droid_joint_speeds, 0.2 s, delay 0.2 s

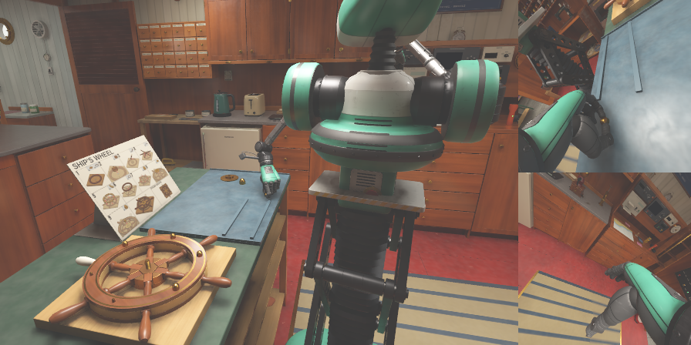R joints 91 0 -46 61 36 -101 40, 596 14 471, 0 0 -100, 100 0 0, 96, tips 15 -12 123, 21 106 124, 4 106 125, -13 107 122, -28 104 102. L joints 95 7 141 90 52 67 -32, 239 426 6, 0 0 -100, 78 62 0, 3, tips 18 -33 106, 18 -59 108, 7 -44 65, -10 -40 58, -21 -40 53. Torso joints 375. Base. Camera -876 -70 558, 85 40 -34, 42 -91 -2

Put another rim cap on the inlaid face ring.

[0.01, -0.02, -0.01, -0.02, 0.00, 0.00, 0.00, 0.00, 0.000, 0.000, 0.000, 0.000, 0.000, 0.000, 0.000, 0.000, 0.000, 0.000, 0.000, 0.000, 0.000, 0.000, 0.000, 0.34, 0.01, -0.23, 0.66, -0.11, -0.15, -0.51, 1.00, 0.000, 0.000, 0.000, 0.000, 0.000, 0.000, 0.000, -0.005, -0.007, 0.000, 0.000, 0.000, 0.000, 0.000, 0.000, 0.000, 0.000, 0.000, 0.00]
